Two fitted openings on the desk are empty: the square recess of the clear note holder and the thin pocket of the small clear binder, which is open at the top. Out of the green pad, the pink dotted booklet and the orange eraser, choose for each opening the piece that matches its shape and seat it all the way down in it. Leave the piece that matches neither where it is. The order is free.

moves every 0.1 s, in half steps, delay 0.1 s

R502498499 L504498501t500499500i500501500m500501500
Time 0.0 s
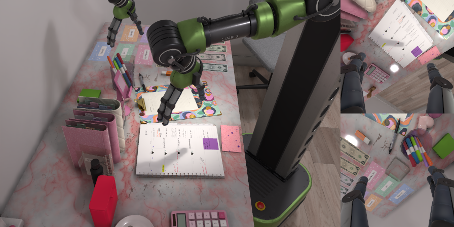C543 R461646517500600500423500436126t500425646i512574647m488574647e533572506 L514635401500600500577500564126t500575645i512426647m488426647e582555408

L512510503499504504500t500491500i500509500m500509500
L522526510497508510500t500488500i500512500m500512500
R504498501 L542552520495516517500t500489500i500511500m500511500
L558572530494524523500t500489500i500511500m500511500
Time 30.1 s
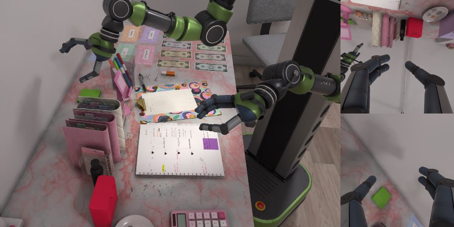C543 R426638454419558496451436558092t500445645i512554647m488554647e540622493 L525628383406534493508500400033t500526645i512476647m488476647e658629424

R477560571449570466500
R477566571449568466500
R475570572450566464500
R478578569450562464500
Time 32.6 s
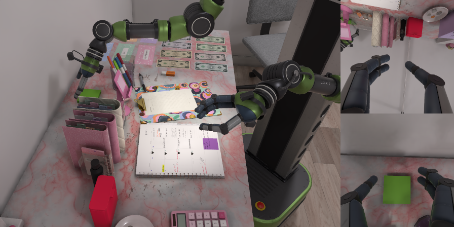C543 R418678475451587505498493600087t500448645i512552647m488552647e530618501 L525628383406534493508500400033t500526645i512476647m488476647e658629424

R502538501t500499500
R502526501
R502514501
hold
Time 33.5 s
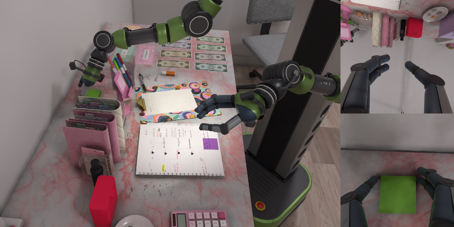C543 R418687475451587505498494600080t500451645i512548647m488548647e529617500 L525628383406534493508500400033t500526645i512476647m488476647e658629424

Rt500505500i500497500m500496500
Ri500495500
Rt500505500
Rt500505500i500497500m500495500
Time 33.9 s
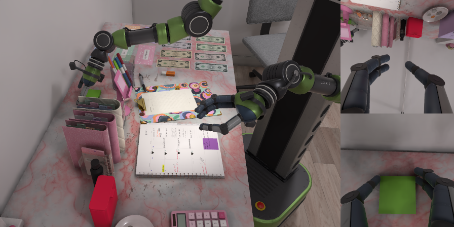C543 R418687475451587505498494600072t500455645i512544647m488545647e529617500 L525628383406534493508500400033t500526645i512476647m488476647e658629424

Rm500494500
Rt500505500i500498500
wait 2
R506488500
R508478500
R515464498
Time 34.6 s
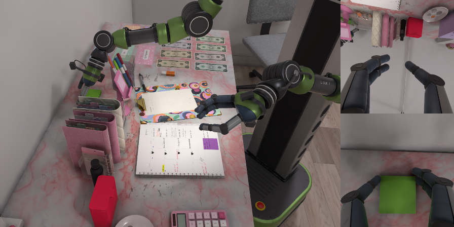C543 R418687475451587505498494600069t500457645i512540647m488545647e529617501 L525628383406534493508500400033t500526645i512476647m488476647e658629424

R521454497
R534446497
R542440497
R538424496
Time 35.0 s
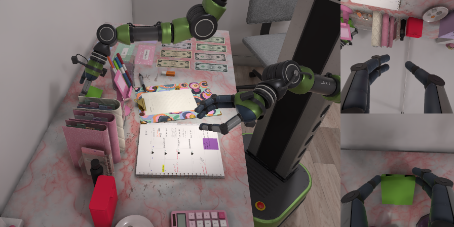C543 R421680475451587505498493600068t500457645i512540647m488545647e534620501 L525628383406534493508500400033t500526645i512476647m488476647e658629424

R527408499
R510394509498504499500
R503392521497508497500
R493390542495518495500
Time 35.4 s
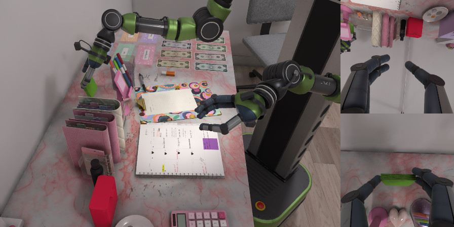C543 R426664475451587505499494600068t500457645i512540647m488545647e539622501 L525628383406534493508500400033t500526645i512476647m488476647e658629424

R491392558493524494500
R489396572492532492500
R492398578490536491500
R497402582489542489500
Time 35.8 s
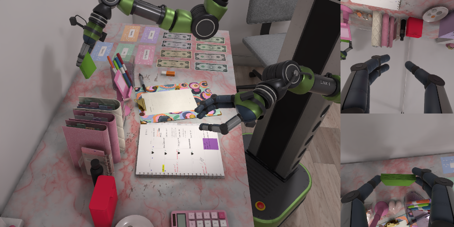C543 R424646485455589508513498599068t500457645i512540647m488545647e535621503 L525628383406534493508500400033t500526645i512476647m488476647e658629424

R502406585487546488500
R510416587487550488500
R516424589485552488500
R525440587485554486500
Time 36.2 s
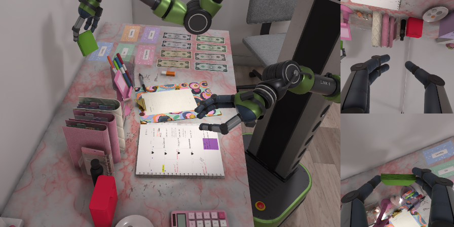C543 R425631500464593512540504592068t500457645i512540647m488545647e530618507 L525628383406534493508500400033t500526645i512476647m488476647e658629424

R530454582485554486500
R538474576485556486500
R544492568485556488500
R550514561485556486500
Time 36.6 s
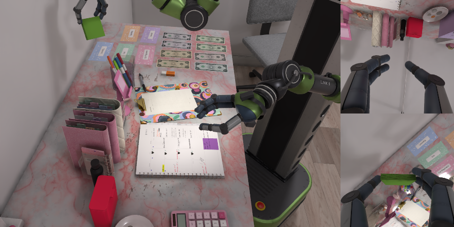C543 R430624514476596512567507573068t500457645i512540647m488545647e528616511 L525628383406534493508500400033t500526645i512476647m488476647e658629424

R556534554485556486500
R562554547485556486500
R565572542485556486500
R567586534485552488500
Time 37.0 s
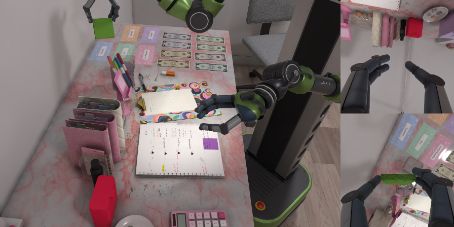C543 R438629522487599510586507550068t500457645i512540647m488545647e533619514 L525628383406534493508500400033t500526645i512476647m488476647e658629424

R567594528487548488500
R563600519488544491500
R558596515490538491500
R545578510492528492500
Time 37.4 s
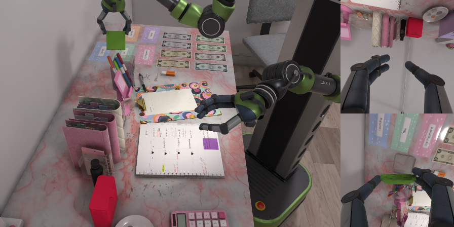C543 R450647528497600503598503519068t500457645i512540647m488545647e545624513 L525628383406534493508500400033t500526645i512476647m488476647e658629424

R533556507495518495500
R518530503497510497500
R510512501
R504500499500502500500
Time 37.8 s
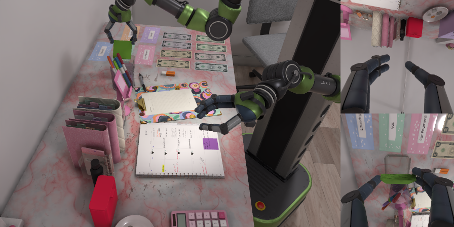C543 R455657529500600500600500508068t500457645i512540647m488545647e553627512 L525628383406534493508500400033t500526645i512476647m488476647e658629424

hold
hold
R501510504
R500522508
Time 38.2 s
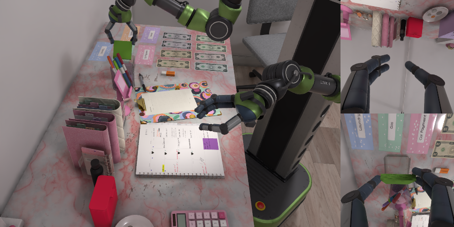C543 R455657529500600500600500508068t500457645i512540647m488545647e553627512 L525628383406534493508500400033t500526645i512476647m488476647e658629424

R499540510
R500548508
R501552504
R502550501
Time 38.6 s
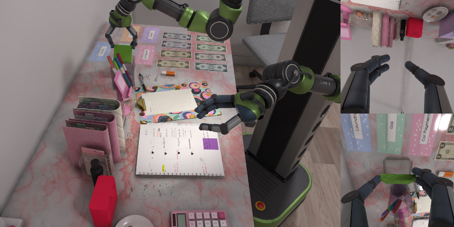C543 R455664530501600500600499508068t500457645i512540647m488545647e554627512 L525628383406534493508500400033t500526645i512476647m488476647e658629424

R503544497
R503538495
R502532494
R503526497
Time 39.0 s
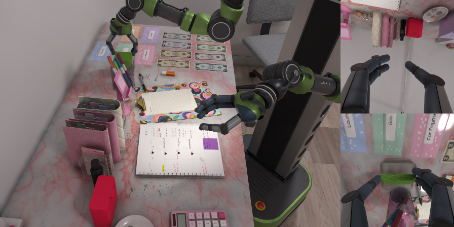C543 R455672530501600500600499508068t500457645i512540647m488545647e555627511 L525628383406534493508500400033t500526645i512476647m488476647e658629424

R502516499
Rt500503500m500495500
Rt500501500m500498500
Rt500499500i500501500m500501500
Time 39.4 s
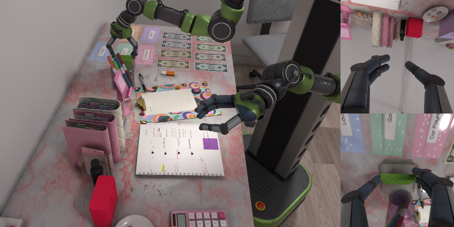C543 R455675530500600500600500508069t500457646i512540647m488546647e556627511 L525628383406534493508500400033t500526645i512476647m488476647e658629424

Rt500498500i500503500m500502500
Rt500496500i500504500m500503500
Rt500495500i500505500m500504500
Rt500493500i500509500m500506500
Rm500503500
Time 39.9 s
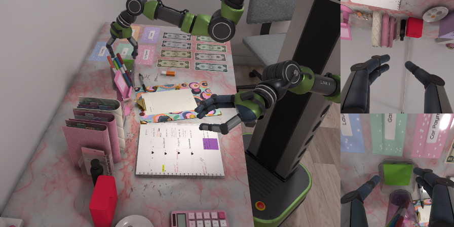C543 R455675530500600500600500508076t500453646i512543647m488549647e556627511 L525628383406534493508500400033t500526645i512476647m488476647e658629424

Rm500501500
hold
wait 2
R502490499t500497500i500504500m500503500
R502478499
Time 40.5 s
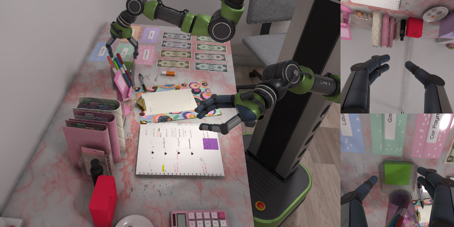C543 R455675530500600500600500508086t500448646i512550647m488552647e556627511 L525628383406534493508500400033t500526645i512476647m488476647e658629424

R502454499t500497500
R502432501
R502414501
R502404501
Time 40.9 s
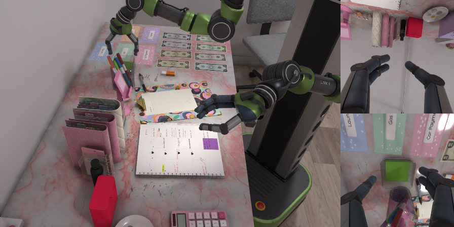C543 R455670529500600500600500508091t500445646i512554647m488554647e555627511 L525628383406534493508500400033t500526645i512476647m488476647e658629424

R502404501
R502412501
R502434501
R502454501
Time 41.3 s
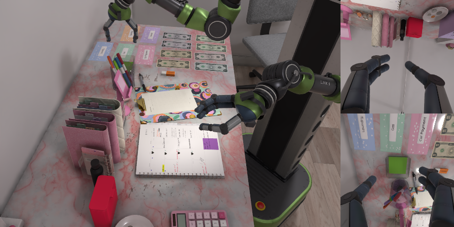C543 R455653530500600500600500508092t500445646i512554647m488554647e551626512 L525628383406534493508500400033t500526645i512476647m488476647e658629424

R502474501
hold
hold
hold
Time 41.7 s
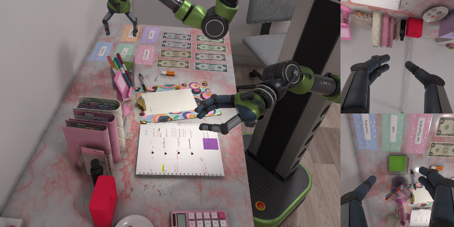C543 R455647530500600500600500508092t500445646i512554647m488554647e549626513 L525628383406534493508500400033t500526645i512476647m488476647e658629424

hold
hold
hold
hold
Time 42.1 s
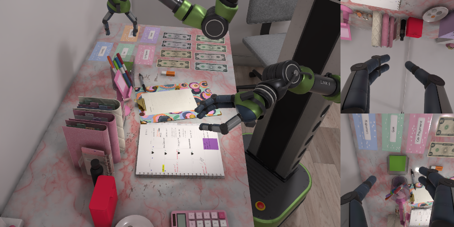C543 R455647530500600500600500508092t500445646i512554647m488554647e549626513 L525628383406534493508500400033t500526645i512476647m488476647e658629424

hold
hold
hold
hold
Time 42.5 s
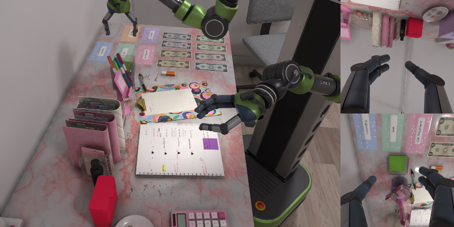C543 R455647530500600500600500508092t500445646i512554647m488554647e549626513 L525628383406534493508500400033t500526645i512476647m488476647e658629424

done
